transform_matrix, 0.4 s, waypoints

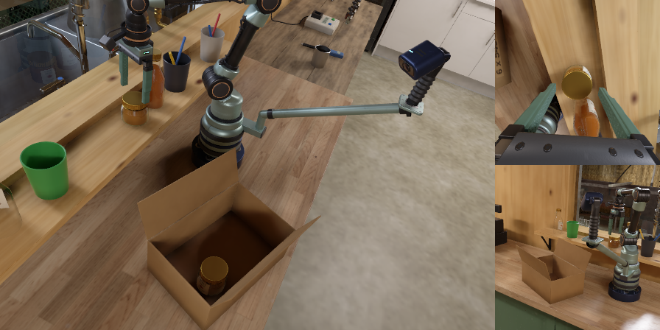R 175 -195 1188, 2 -3 -100, -32 -95 2, 80. Camera 857 298 1762, -71 -16 -69, -39 90 20
matrix: 0.947 -0.319 0.023 0.175 -0.319 -0.948 -0.025 -0.195 0.030 0.017 -0.999 1.188; gripper: 0.080

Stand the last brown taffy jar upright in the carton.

matrix: 0.947 -0.319 0.021 0.176 -0.319 -0.948 -0.027 -0.196 0.029 0.019 -0.999 1.154
